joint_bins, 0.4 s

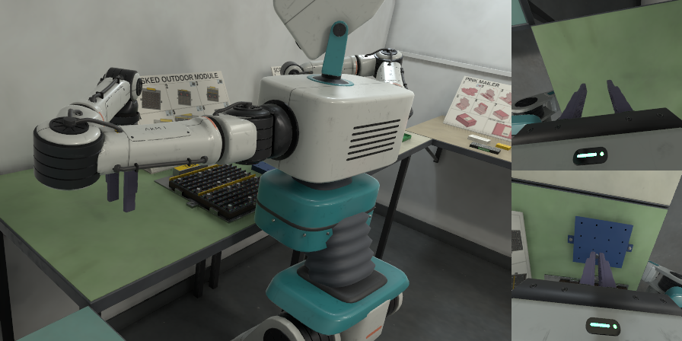R joints 118 54 -118 116 -78 78 -41, 406 -245 80, 1 -1 -100, -99 -14 0, 8. L joints 82 90 -74 133 96 -96 -38, 300 360 90, 0 0 -100, 99 14 0, 50. Torso joints 287. Base. Camera -501 755 551, 66 -65 -38, -66 -74 13

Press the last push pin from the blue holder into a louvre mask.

128 105 140 172 129 119 194 0 128 128 128 128 128 128 128 99 128 128 128 128
